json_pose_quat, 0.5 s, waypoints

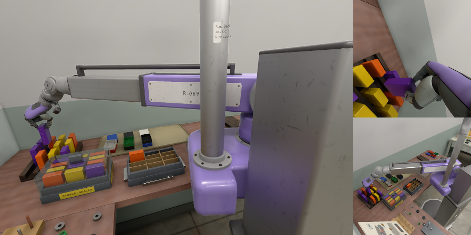R 303 858 190, 45 22 -86, -44 90 0, 1, tips 15 33 121, 15 65 122, 7 32 73, -8 28 67, -17 30 58. Base. Camera -385 244 441, 95 2 -33, 0 -100 -5
{"arm": {"position": [0.303, 0.858, 0.190], "rotation": [0.253, -0.216, 0.941, 0.061], "gripper": 0.001, "thumb": [0.015, 0.033, 0.121], "index": [0.015, 0.065, 0.122], "middle": [0.007, 0.032, 0.073], "ring": [-0.008, 0.028, 0.067], "little": [-0.017, 0.030, 0.058]}, "base": [0.000, 0.000, 0.000]}

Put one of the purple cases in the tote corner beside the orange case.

{"arm": {"position": [0.287, 0.739, 0.202], "rotation": [0.236, -0.397, 0.881, 0.105], "gripper": 0.000, "thumb": [0.016, 0.042, 0.118], "index": [0.016, 0.055, 0.120], "middle": [0.007, 0.032, 0.071], "ring": [-0.008, 0.029, 0.063], "little": [-0.016, 0.031, 0.058]}}
